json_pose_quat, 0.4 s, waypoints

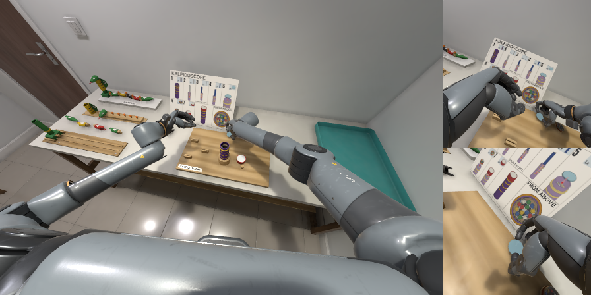R 710 9 34, -7 16 -98, 94 34 -1, 17, tips 17 22 108, 26 68 109, 6 44 66, -13 41 59. L 596 185 229, 35 -74 -57, -90 -43 0, 16, tips 17 -31 124, 25 -64 125, 6 -63 124, -13 -40 66. Base. Head 5 54. Camera 123 7 705, 58 5 -81, 9 -100 0
{"right": {"position": [0.710, 0.009, 0.034], "rotation": [0.077, -0.573, -0.815, -0.045], "gripper": 0.017, "thumb": [0.017, 0.022, 0.108], "index": [0.026, 0.068, 0.109], "middle": [0.006, 0.044, 0.066], "ring": [-0.013, 0.041, 0.059]}, "left": {"position": [0.596, 0.185, 0.229], "rotation": [0.248, 0.748, -0.475, 0.392], "gripper": 0.016, "thumb": [0.017, -0.031, 0.124], "index": [0.025, -0.064, 0.125], "middle": [0.006, -0.063, 0.124], "ring": [-0.013, -0.040, 0.066]}, "base": [0.000, 0.000, 0.000], "head": [0.091, 0.943]}

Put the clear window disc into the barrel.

{"right": {"position": [0.665, 0.014, 0.088], "rotation": [0.077, -0.553, -0.828, -0.044], "gripper": 0.013, "thumb": [0.018, 0.024, 0.107], "index": [0.026, 0.063, 0.108], "middle": [0.006, 0.044, 0.065], "ring": [-0.013, 0.041, 0.058]}, "left": {"position": [0.595, 0.185, 0.229], "ring": [-0.013, -0.041, 0.066]}}
